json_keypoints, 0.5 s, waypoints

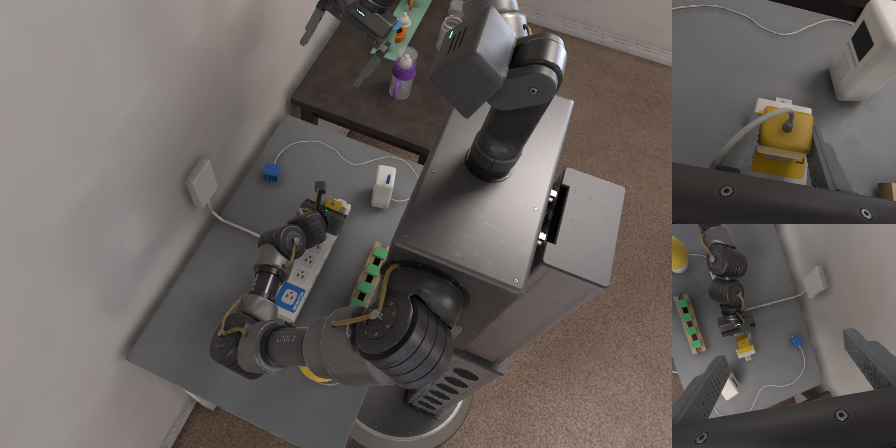R 362 -165 550, 36 34 -87, 93 -10 34, 110. L 338 -148 70, 0 -75 -66, -100 1 -2, 41. Base. Camera 103 472 1176, 16 -46 -87, -91 -40 4
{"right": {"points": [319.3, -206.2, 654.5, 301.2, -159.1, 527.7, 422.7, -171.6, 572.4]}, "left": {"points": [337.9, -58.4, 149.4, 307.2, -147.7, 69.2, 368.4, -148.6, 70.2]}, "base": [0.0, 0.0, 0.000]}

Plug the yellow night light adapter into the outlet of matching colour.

{"right": {"points": [319.3, -206.1, 654.5, 301.2, -159.0, 527.7, 422.7, -171.6, 572.4]}, "left": {"points": [337.9, -58.5, 136.6, 312.3, -147.8, 56.4, 363.5, -148.5, 57.2]}, "base": [-0.1, 0.0, 0.000]}
